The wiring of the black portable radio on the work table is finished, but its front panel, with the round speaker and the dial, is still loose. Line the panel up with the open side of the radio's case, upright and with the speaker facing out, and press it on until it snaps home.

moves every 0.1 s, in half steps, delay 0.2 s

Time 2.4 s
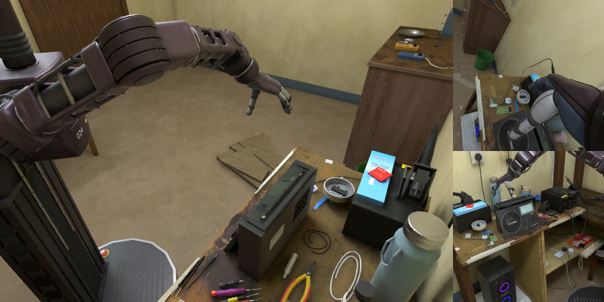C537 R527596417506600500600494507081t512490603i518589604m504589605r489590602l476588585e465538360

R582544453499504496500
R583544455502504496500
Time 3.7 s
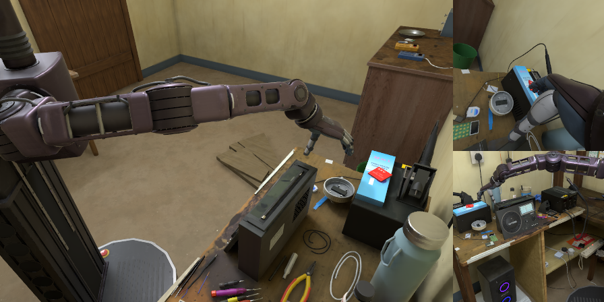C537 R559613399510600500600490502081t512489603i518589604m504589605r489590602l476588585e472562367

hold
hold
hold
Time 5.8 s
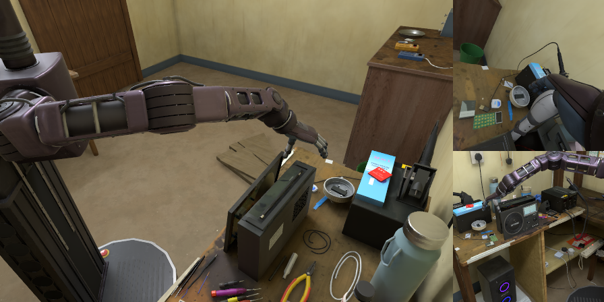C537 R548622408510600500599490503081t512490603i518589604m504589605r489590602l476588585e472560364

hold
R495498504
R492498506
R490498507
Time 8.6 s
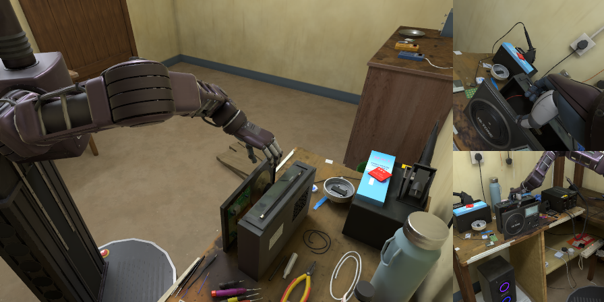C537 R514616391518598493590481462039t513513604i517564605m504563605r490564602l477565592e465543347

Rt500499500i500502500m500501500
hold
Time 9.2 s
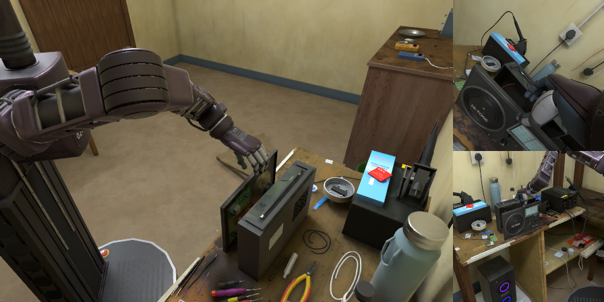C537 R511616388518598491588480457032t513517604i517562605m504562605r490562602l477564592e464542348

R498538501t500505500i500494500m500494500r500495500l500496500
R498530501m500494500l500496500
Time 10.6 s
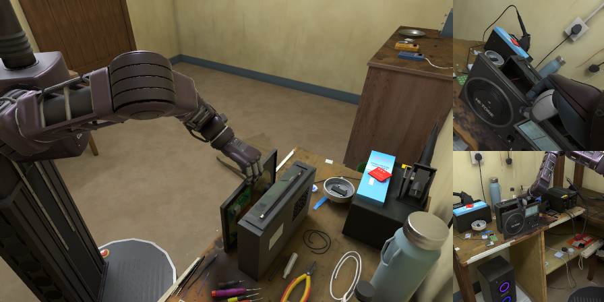C537 R511624388518598491588480458002t513530604i517546605m504543603r489542602l476544593e466544351

hold
hold
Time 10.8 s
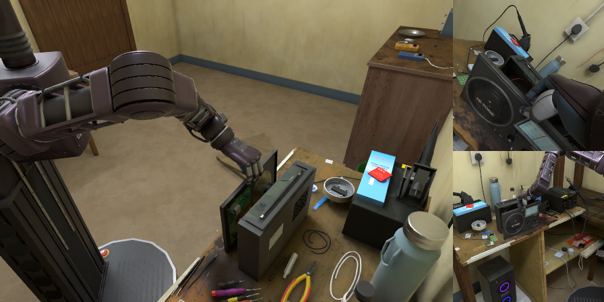C537 R511624388518598491588481458002t513530604i517546605m504542603r490541602l476544592e466544351

hold
hold
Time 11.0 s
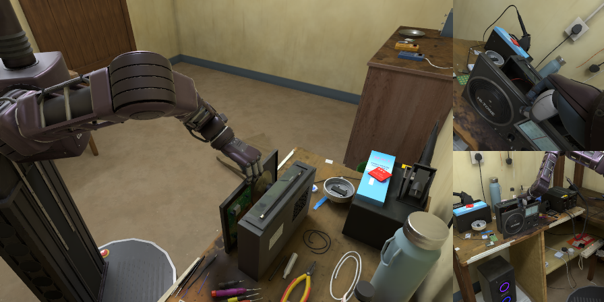C537 R511624388517598491588481458002t513530604i517546605m504542603r490541602l477543592e466544351

R497496500
hold
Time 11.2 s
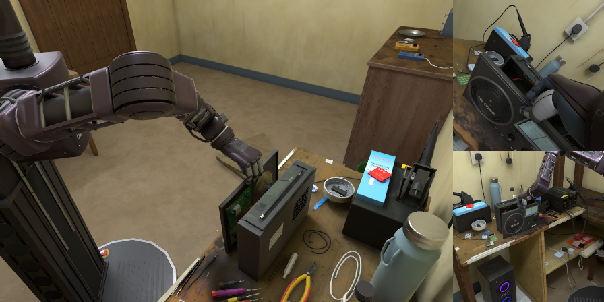C537 R511624388518598491588481457001t513530604i517546605m504542603r490541602l477543592e466544351

hold
hold
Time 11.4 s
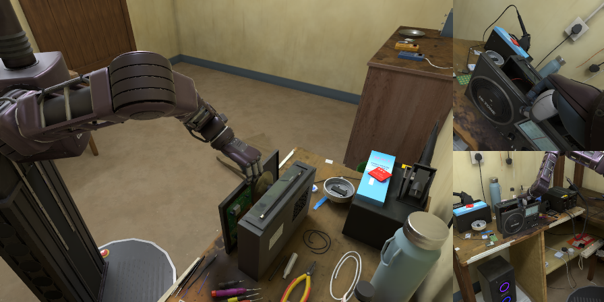C537 R511624388517598491588481457001t513530604i517545605m504542603r490540602l477542592e466544351

Rt500515494i500491497m500498499l500499500
hold
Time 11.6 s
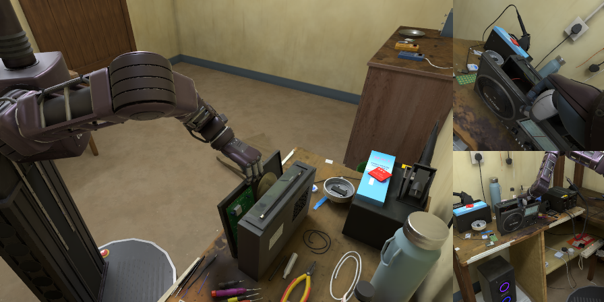C537 R511624388518598491588480457000t514531604i517545605m504542604r490540602l477542592e466544351

hold
R494494499500502500500
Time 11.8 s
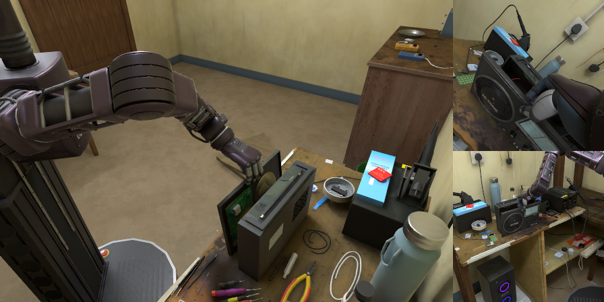C537 R511624388518598491588480457000t513531604i517545605m504542603r490540602l477542592e466544351

R492490496500504500500
R487490492500506500500
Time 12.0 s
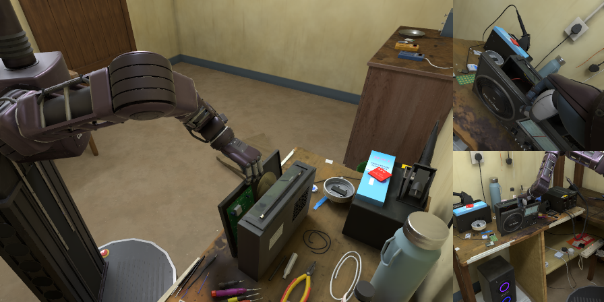C537 R511624388517598491588481457000t513531604i518545605m504542603r490540602l477542592e466544351

R486492491499506498500
R486496491499506498500
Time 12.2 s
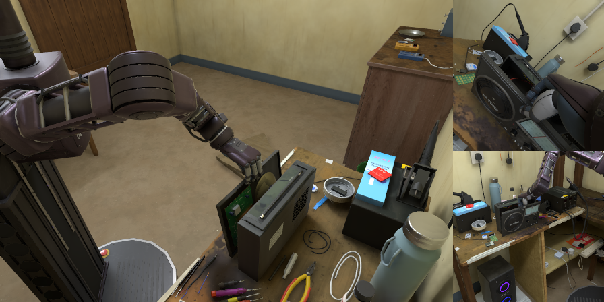C537 R510623387517598491587481455000t513531604i518545605m504542603r490540602l477542592e465543350

R487500492499506498500
R489498495
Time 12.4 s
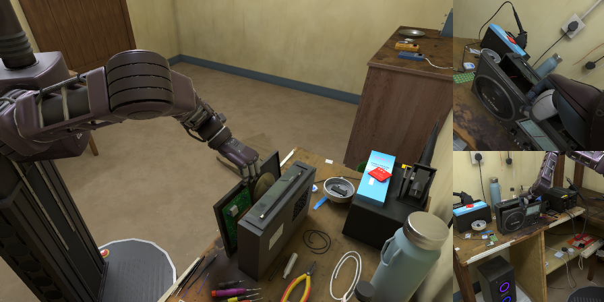C537 R509623386517598491586480454000t513531604i518545605m504542603r490540602l477542592e465543350

hold
hold
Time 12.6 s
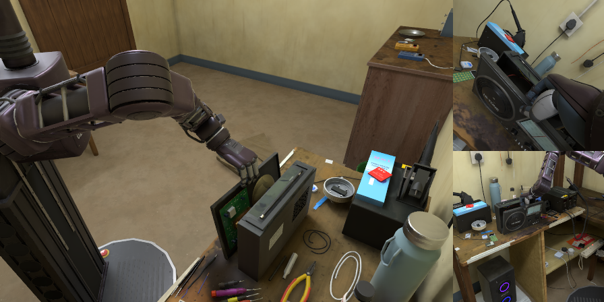C537 R508623385517598490586480452000t513531604i518545605m504542603r490540602l477542592e465543349

hold
hold
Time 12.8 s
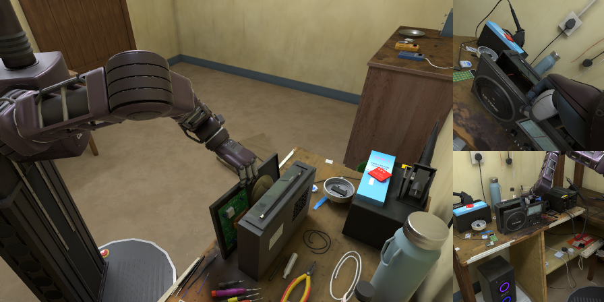C537 R508623385517598490586480452000t513531604i518545605m504542603r490540602l477542592e465543349

hold
R503498498500496500500t499515494i499492497l500499499
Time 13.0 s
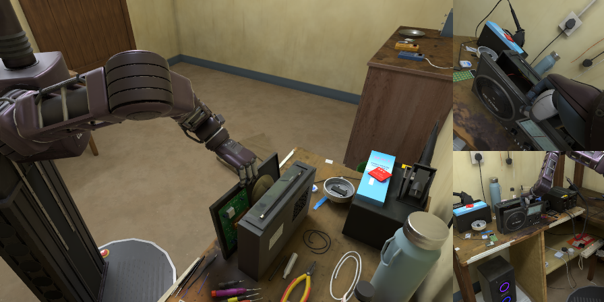C537 R508623385517598490586480452000t513530604i518545605m504542603r490540602l477542592e465543349

R508500494502494499500
R510504493502494499500
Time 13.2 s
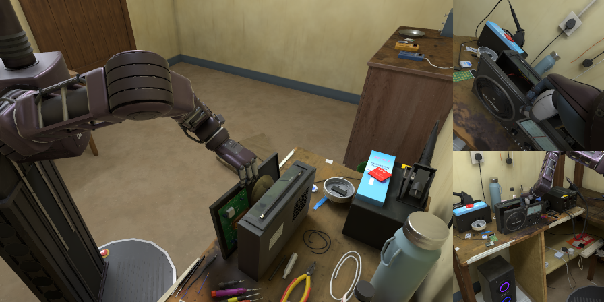C537 R508623385517598490586480453000t513531604i518545605m504542603r490540602l477542592e465543349

R506506495500494497500
R502502499499496498500
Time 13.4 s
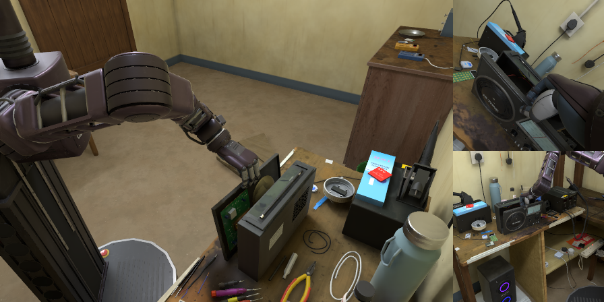C537 R510624384518598492587481455000t513531604i517545605m504542603r490540602l476542592e465544348

hold
hold
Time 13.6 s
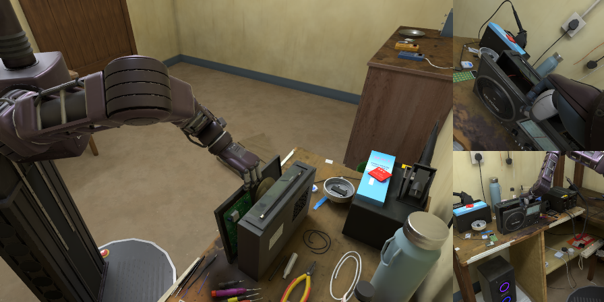C537 R510625384518598492588480456000t513531604i517545605m504542603r490540602l476542592e465544347

hold
R501500502499498498500t499511497i500494498
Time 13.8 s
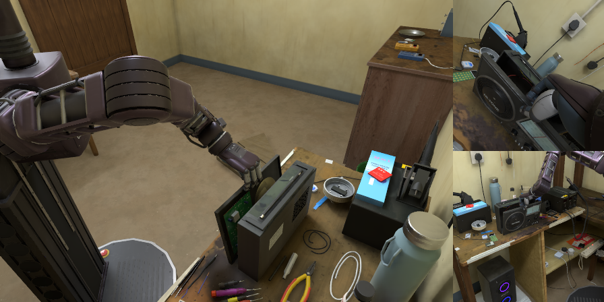C537 R510625384518598491588480456000t513531604i517545605m504542603r490540602l476542592e465544347

R504500502496494495500t500503499i500498499m500499500
R504500505496488491500t500499500i500501500m500501500r500501500l500501500
R500500507494482485500t500497499i500503500m500504500r500504500l500503500
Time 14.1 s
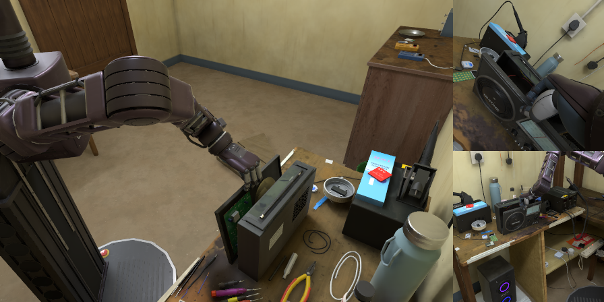C537 R511625384519598491588479457001t513530604i517545605m504542603r490540602l476542592e465544347

R500496507490478480500t500495500i500506500m500508501r500508500l500506500
R500492507491476477500t500482500i500520499m500517501r500521501l499522500
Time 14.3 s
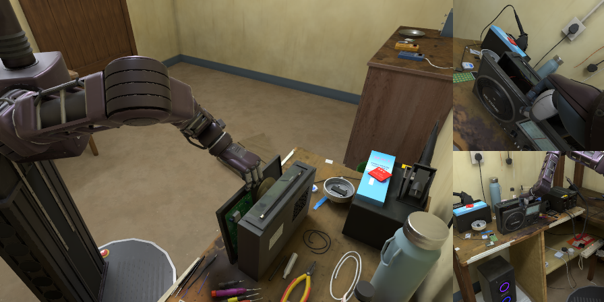C537 R511625384523597491589475462003t513528604i517547605m504542603r490540601l476542591e465545347

R499492506494484485500t500475500i500524500m500524502r500524501l499525501
R497496502498492494500t500483500i500518500m500520501
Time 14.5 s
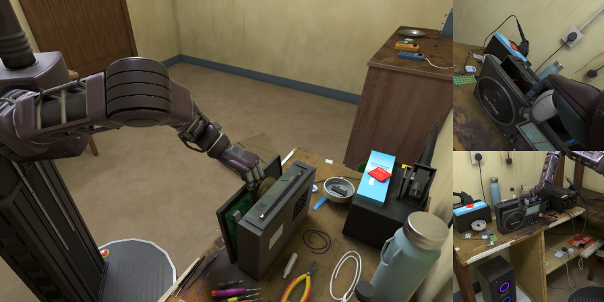C537 R512624384531595489590468470011t513525604i517550605m504547604r490545601l476546591e465545347

Rt500490500i500507500r500512500l501511499
Rt499497500m500505500r499507500l502506499
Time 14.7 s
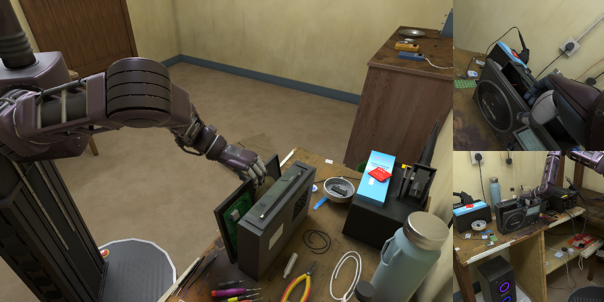C537 R512623385535593490590463475044t513509605i517567605m503563605r490562603l475565593e465545347

hold
R501498502499498498500t499493499i501507500m500508500r499509500l501508498
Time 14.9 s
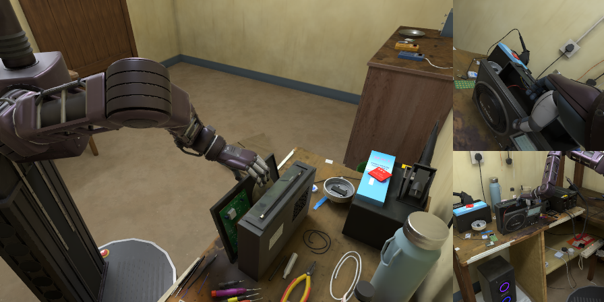C537 R512623385535593490590463475054t513504604i517571605m503569605r490568603l476570592e465545347

R504492505499492491500t499481497i501516500m500520500r500517500l500516494
R509488506497486485500t500474491i500522496m500523497r500519498l500515493
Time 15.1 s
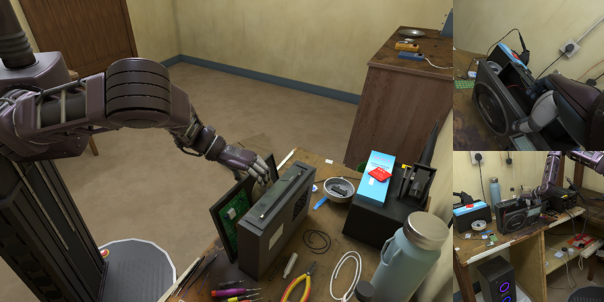C537 R512623385535593490590463475056t513502604i517571605m503571605r489571603l477573592e465545347

R514486499497488490500t500480491r500516496
R521486492t500490493r500509497l500504497
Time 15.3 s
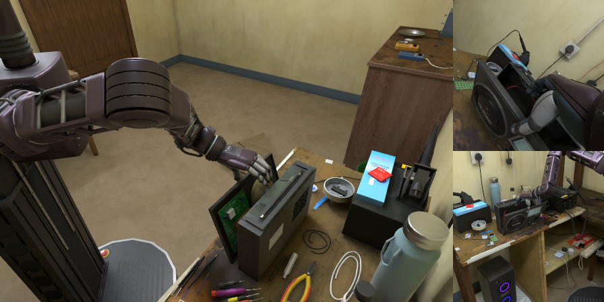C537 R513623385539592491589460479081t513490603i518583606m503583606r489583603l477584588e465545346

R525488487
R525492484t499499499
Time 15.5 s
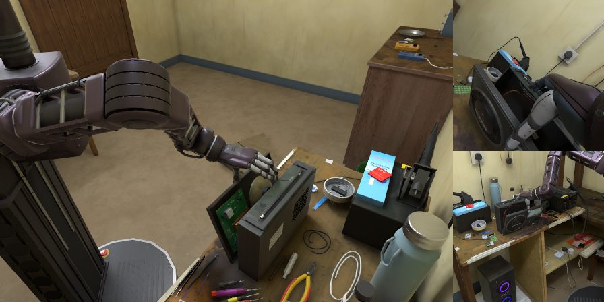C537 R514621385542590491589457482081t513476596i517590604m503594603r489592600l478587586e465545345

R524494482t499499499
R523496481499502498500e496514474
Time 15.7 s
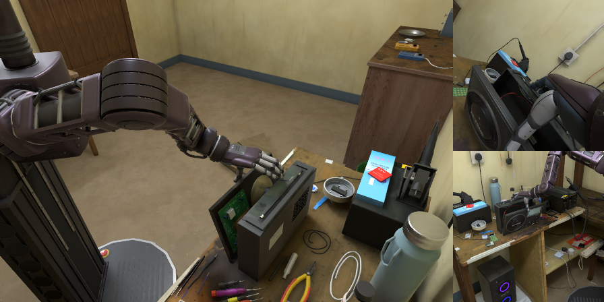C537 R517620383542590491589457483081t513474595i517591604m503595602r489595600l478587586e464544344

R521498478499512498500t499500499
R518502474500522500500t501500500
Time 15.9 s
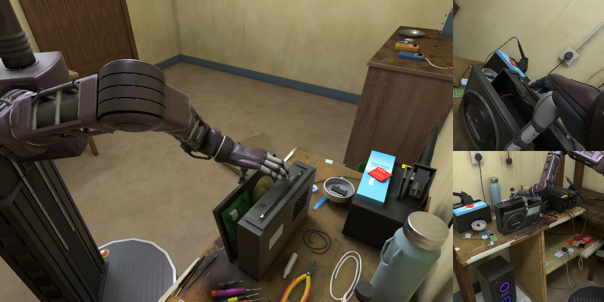C537 R520620382542590491589457482081t513474594i517591604m503595602r489595600l478587586e464545342

R516504474500526500500t500501500
R514508475501528502500t502503503
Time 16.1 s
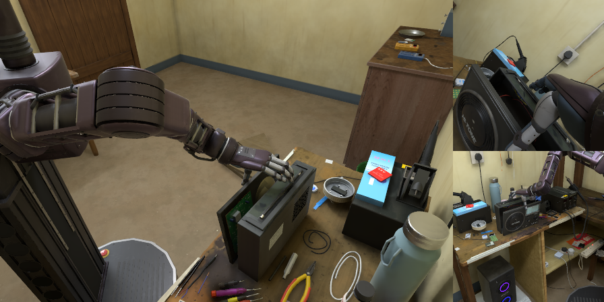C537 R522620379542590489587457478081t512473593i517591604m503595602r489595600l477588586e464547341

R512512476503528508500t500509506
R511514477507528513500t500509506
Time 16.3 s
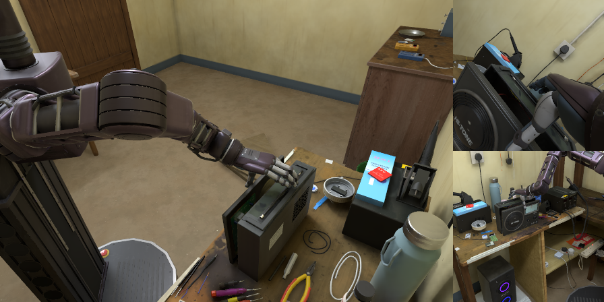C537 R524621376540590486585457470081t513474594i517591603m503595602r489595600l477588586e465548342

R508518480508528519500t501507504i501503498
R505520484511524519500t500503501i501503498
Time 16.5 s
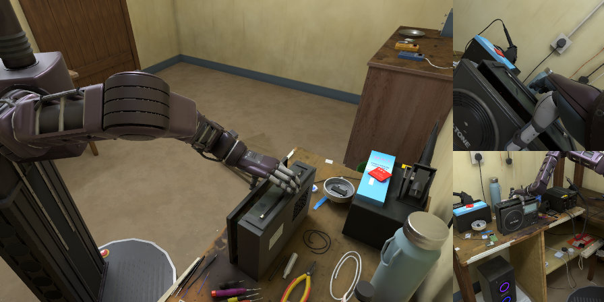C537 R525622373536592483583460461081t513479598i517591603m503595602r489595600l477588586e465549343

R503512490507516513500
R499504496504506505500t499501500i500504498
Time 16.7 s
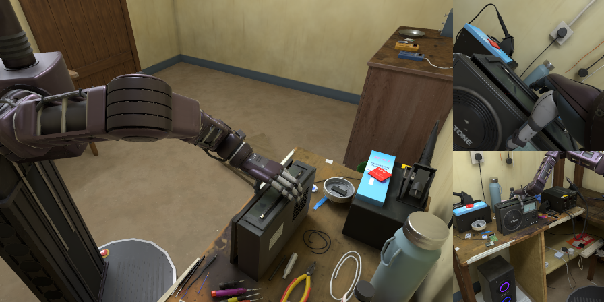C537 R526624371528594483581467452081t514483600i517591603m503595602r489595600l477588585e466550344

Ri500504497
hold
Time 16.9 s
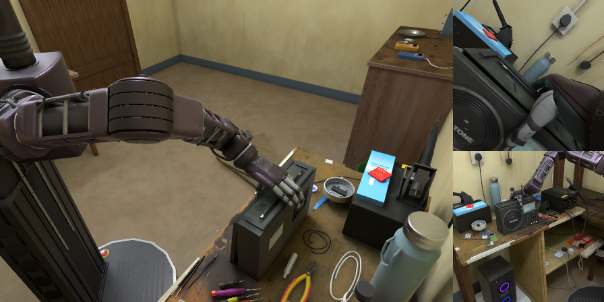C537 R526626370524596484580471448081t513484600i518591604m503595602r489595600l477588585e466550344

Ri500502499m500499501r500499501l499504498
R498498504t500511504i500486502m500488503r500488503l499490505
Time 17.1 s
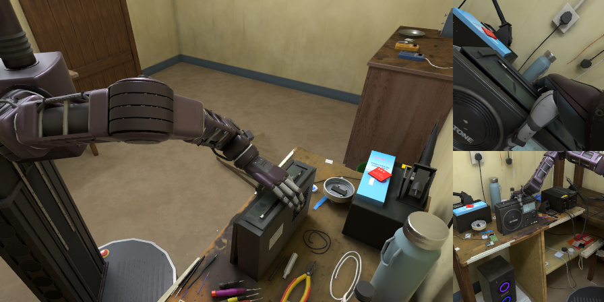C537 R526626370524596485580472448081t513484600i518591603m503595602r489595600l477588585e466550343

R496498505l500490505
R495498504500498500500i500489501m500489502r500489501l500492504
